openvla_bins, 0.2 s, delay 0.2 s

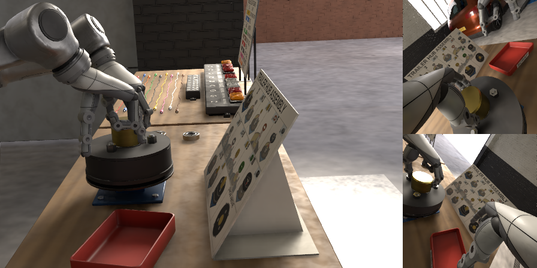R -155 14 895, 4 95 30, 86 -19 47, 62, tips 10 -4 134, 16 103 136, 6 47 80, -11 43 72. L -175 -20 1159, 4 95 30, -87 -12 49, 60, tips 13 -14 134, 26 -90 135, 7 -90 136, -11 -47 60. Base. Camera 487, -4 -95 -30

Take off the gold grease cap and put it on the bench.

128 128 128 128 128 128 97 129 133 128 128 123 128 128 128 128 128 128 128 127 107 122 128 128 128 111 128 128 128 128 128 128 128 128 128 128 128 128 128 128 128
